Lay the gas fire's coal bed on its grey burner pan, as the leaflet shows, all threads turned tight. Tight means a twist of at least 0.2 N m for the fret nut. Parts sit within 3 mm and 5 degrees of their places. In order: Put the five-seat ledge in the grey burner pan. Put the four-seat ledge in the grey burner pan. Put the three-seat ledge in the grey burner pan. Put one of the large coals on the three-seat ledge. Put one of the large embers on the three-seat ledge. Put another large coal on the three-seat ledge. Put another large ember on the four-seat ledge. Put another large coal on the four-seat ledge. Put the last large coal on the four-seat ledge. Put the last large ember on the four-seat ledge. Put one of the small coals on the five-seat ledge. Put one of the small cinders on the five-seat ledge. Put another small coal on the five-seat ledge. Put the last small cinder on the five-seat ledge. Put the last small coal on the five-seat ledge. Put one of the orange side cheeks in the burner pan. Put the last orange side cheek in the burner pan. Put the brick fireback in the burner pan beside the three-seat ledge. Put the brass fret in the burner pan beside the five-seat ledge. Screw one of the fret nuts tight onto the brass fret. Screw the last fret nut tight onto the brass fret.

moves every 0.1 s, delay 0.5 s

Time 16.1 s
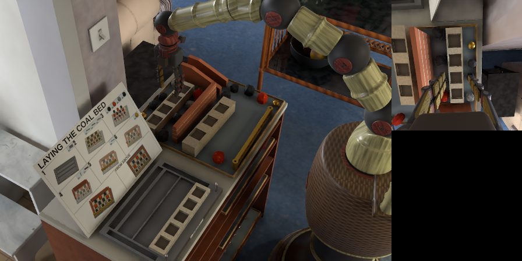C547 R477814591500600499414500551063e562699547

R501520497
R501531497500500499500
R500531498
R501527499
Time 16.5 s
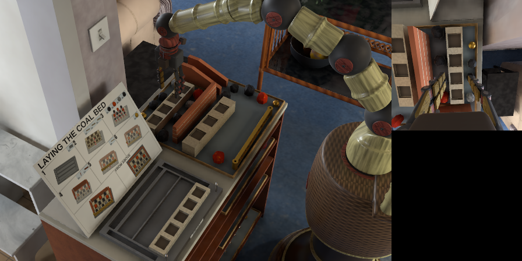C547 R477814591499600501414499551063e563699546

R502517499
R502507499
hold
hold
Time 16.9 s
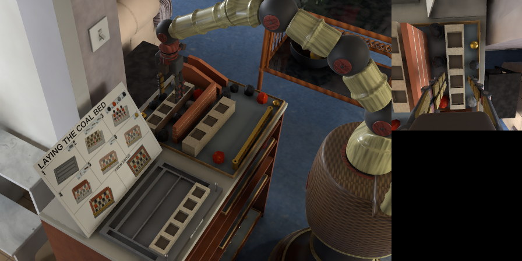C547 R477822590499600501414499551063e561703547

hold
hold
hold
hold
